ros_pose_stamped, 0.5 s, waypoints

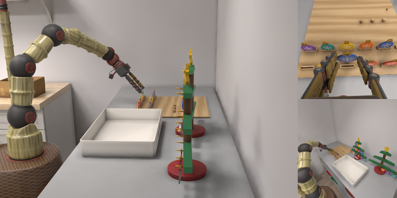R 639 391 943, 62 -18 -77, -28 -96 0, 47. Base. Camera 351 -1554 1410, 17 95 -26, 98 -18 -3
pose: {position: {x: 0.6395, y: 0.3910, z: 0.9434}, orientation: {x: 0.930, y: -0.134, z: 0.339, w: 0.048}}
gripper: {position: 0.0471}
base: {forward: 0.0000, left: 0.0000, turn_left: 0.000}

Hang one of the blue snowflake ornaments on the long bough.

pose: {position: {x: 0.6355, y: 0.3271, z: 1.0028}, orientation: {x: 0.930, y: -0.134, z: 0.339, w: 0.049}}
gripper: {position: 0.0434}
